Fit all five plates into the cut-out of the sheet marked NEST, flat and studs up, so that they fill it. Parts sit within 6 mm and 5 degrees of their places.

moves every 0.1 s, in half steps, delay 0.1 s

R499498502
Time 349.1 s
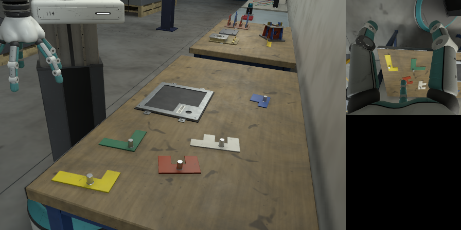C527 R403568438500600500595500533158t500410647i585472647m553573647r447573647l415472647e398430506

R499500502t500504500i496501500m498497500r502497500l504501500
R502504501500502500500t500505500i495502500m497496500r503496500l505502500
R512510502500506500500t500508500i492503500m495493500r505493500l508503500
R525514502500512500500t500509500i496501500m498497500r502497500l504501500
R539522502500520500500t500510500i495502500m497496500r503496500l505502500
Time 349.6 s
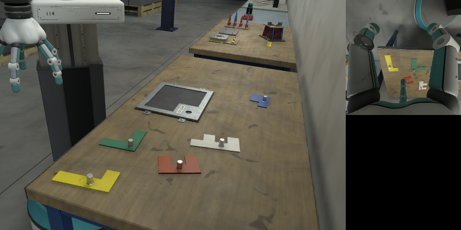C527 R405570438500600500596500529150t500417647i579474647m549567647r451567647l421474647e400431504

R552528502498526499500t500508500i494502500m496495500r504495500l506502500
R560532503498530499500t500506500i491503500m494492500r506492500l509503500
R564534504501532498500t500505500i490503500m494491500r506491500l510503500
R566538503501532498500t500505500i490503500m494491500r506491500l510503500
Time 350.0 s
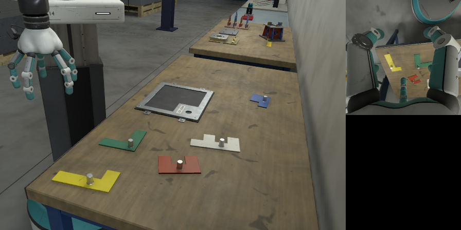C527 R415576438499600500599501513135t500426647i573476647m545562647r455562647l427476647e404434501

R567542501500532500500t500505500i490503500m494491500r506491500l510503500
R566544503500534500500t500505500i490503500m494491500r506491500l510503500
R566546503498534499500t500506500i490503500m493491500r507491500l510503500
R565546502499532497500t500507500i489504500m493491500r507491500l511504500
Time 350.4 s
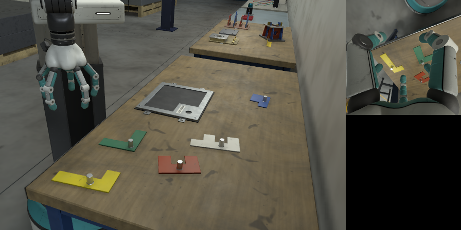C527 R430585438499600501599501488114t500432647i561480647m538552647r462552647l439480647e412440495

R565546502499532497500t500508500i489504500m493491500r507491500l511504500
R565544502501532498500t500508500i489504500m493491500r507491500l511504500
R566544503500534500500t500508500i489504500m493490500r507490500l511504500
R566542503498534499500t500509500i489504500m493490500r507490500l511504500
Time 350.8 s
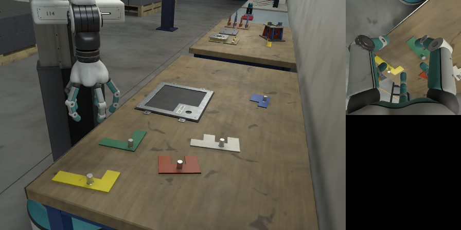C527 R445595438500600500593500464091t500441647i549484647m530541647r470541647l451484647e422448489

R565538502499532497500t500510500i488504500m493490500r507490500l512504500
R563534500501532498500t500511500i488504500m493490500r507490500l512504500
R561532501501532498500t500511500i489503500m493491500r507491500l511503500
R552528502498526499500t500511499i489503499m493491499r507491499l511503499
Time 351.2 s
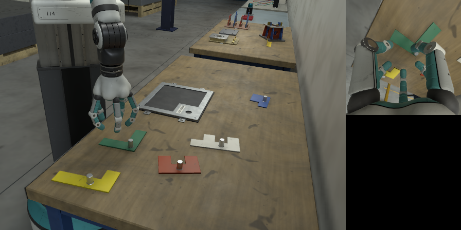C527 R460604438500600500581501442066t500452647i536489647m522530647r478530647l464489647e431457486

R539522502498520499500t500511499i494502499m496495499r504495499l506502499
R525514502501514498500t500511500i494502500m496495500r504495500l506502500
R512508502501508498500t500512500i496501500m498496500r503496500l504501500
R504504501t500506500i499500500m499499500r501499500l501500500
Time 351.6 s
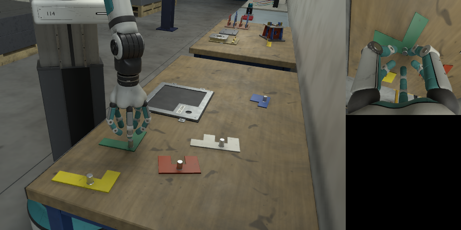C527 R469610438500600500570500429041t500468647i526492647m516522647r484522647l474492647e438463486

Rt500508497i486504494m492488494r508488494l514504494
Rt500501500i498501500m499499500r500499500l502501500
Rt500501500i499501500m499499500r501499500l501501500
Rt500508497i491503495m494492495r506492495l509503495
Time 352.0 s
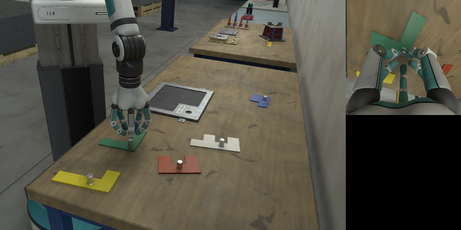C527 R470611438500600500570500428025t500475645i518494644m511515644r489515644l482494644e438463486

Rt500500501i503499501m502503501r498503501l497499501
Rt500500501i500499500m500501500r500501500l500500501
R496496501i507497504m505507504r495507504l493497504
Rt500500501
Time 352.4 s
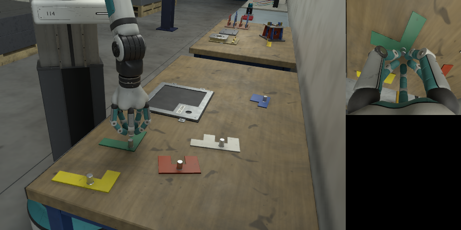C527 R470610438500600500570500429027t500476646i519494645m512517645r488516645l481494645e438463486

hold
Rl498500500
Ri501500500
R497500503
R497508503
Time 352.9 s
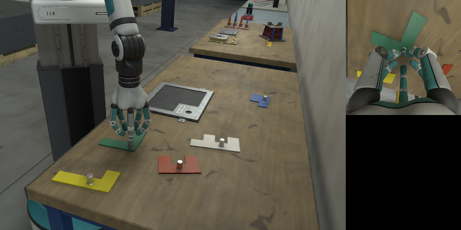C527 R470610438500600500570500429032t500476647i522492647m514520647r486519647l477493646e438463486

R497520501
R497530501
R497534501t500503500i498501500m499498500r501498500l502500500
R497530501t500505500i495502500m497495500r503495500l504501500
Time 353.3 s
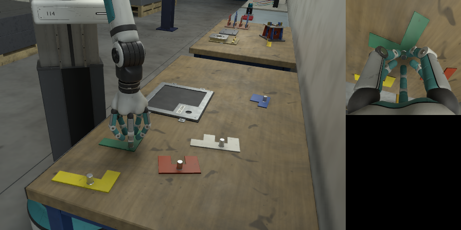C527 R469616438500600500570500429032t500476647i523492647m514520647r486519647l477493646e439466484

R497524501t500505500
R497514501t500505500i495502500m497495500r503495500l505502500
R497506501t500505500i495502500m496495500r504495500l505502500
Rt500505500i495502500m496495500r504495500l505502500
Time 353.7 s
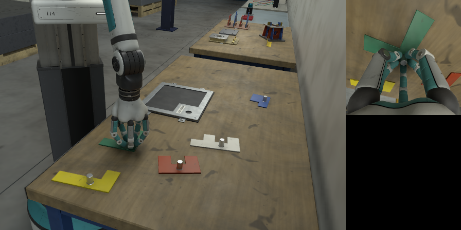C527 R469620438500600500570500429020t500482647i518494647m511515647r489515647l481494647e440470482

Rt500506500i495502500m496495500r504495500l505501500
Rt500502500i494502500m499499499r501499499l505501500
Rt500500499i499500499l505502500
Rt500509495i489503493m492489493r508489493l510503494
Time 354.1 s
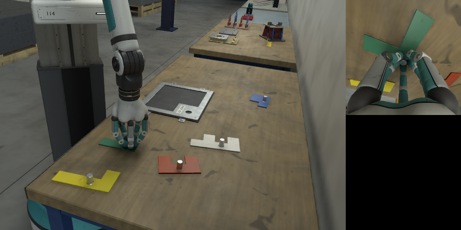C527 R469620438500600500570500429014t500485648i514496648m509512648r491512648l485495647e440470482

Rt500520488i475508482m483477482r517477482l523508483
R497494501t500527482i466511472m478469471r522470471l532510472
R499482502t500522486i472509479m481475478r519475478l526509479
R499466504500502500500l526509480
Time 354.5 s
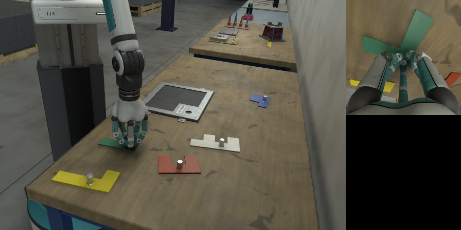C527 R469620438500600500570500429010t500487646i513496646m508511647r492511647l488496646e440470482

R500450513500508500500
R500438525500514500500t500522485i471510477m480474476r520474476l527509478
R505436544500528500500t500525483i468511473m478472472r522472472l530510474
R507444563501540498500t500527480i465512469m477469468r523469468l533511470
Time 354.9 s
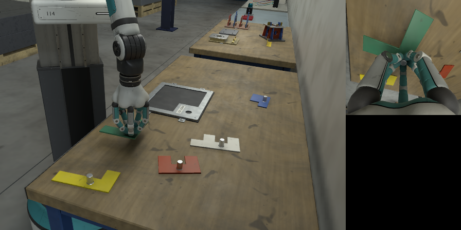C527 R470607443500600500561500421010t500487646i513496646m508511647r492511647l488496646e438459489

R511464577503550499500t500528479i464512467m476468466r524468466l534512468
R512482586503556499500l534512469
R513494588503558499500
R513496590503558499500
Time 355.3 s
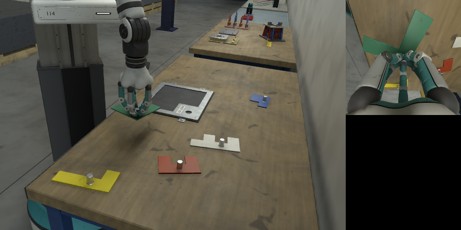C527 R473603459501600500530500405010t500488646i512496646m508511647r492511647l488496646e439452496

R513498590503558499500
R513498590503560499500
R513498590503560499500
R511500590503558499500
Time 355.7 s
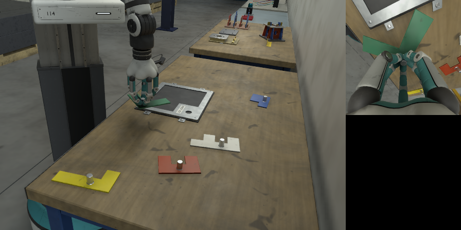C527 R477603478502600500486501401010t500488646i512496646m508511647r492511647l488496646e443448505

R511502588503558499500
R513506588503558499500
R512508586503558499500
R510510579503554499500
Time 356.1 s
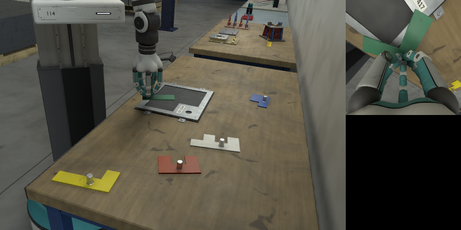C527 R480605499503600500441502419010t500488646i512496646m508511647r492511647l488496646e450446517

R508512566503542499500
R505512548503532499500
R501512528503520499500
R500510513m475468466r525469467
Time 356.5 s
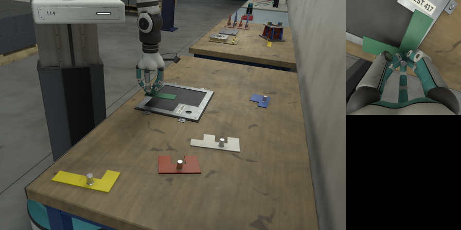C527 R482608510503600501423503436010t500488646i512496646m508511647r492511647l488496646e454447522

R499506504501502498500
R497502501
R497500501
hold
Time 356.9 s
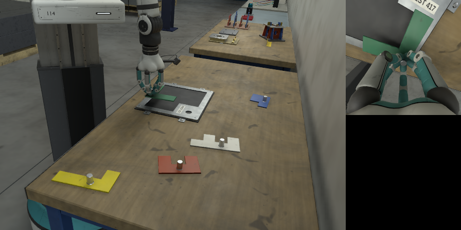C527 R482609511504600501423504437010t500488646i512496646m508511647r492511647l488496646e455448522

hold
R497500501
R497506501499502502500
R497514501
R497524501497502503500
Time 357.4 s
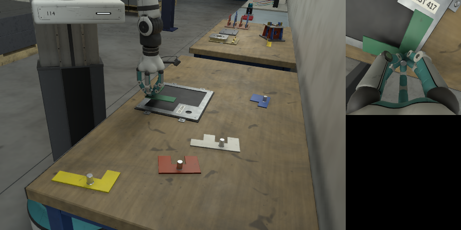C527 R482610511503600501422503437010t500488646i512496646m508511647r492511647l488496646e456449521

R497528501
R497526501497502501500
R497520501
R497516501
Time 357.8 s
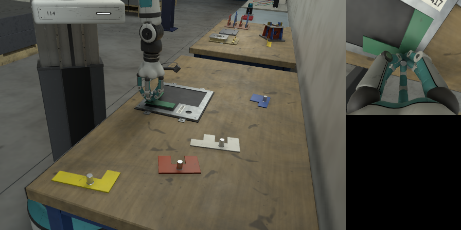C527 R482616511501600499421500438010t500488646i512496646m508511647r492511647l488496646e460454521

R497512501
R498508499
R498506499t500521486i471510477m480475476r520475477l528510478
R497504501t500508496i489504494m492490494r508491494l510504494
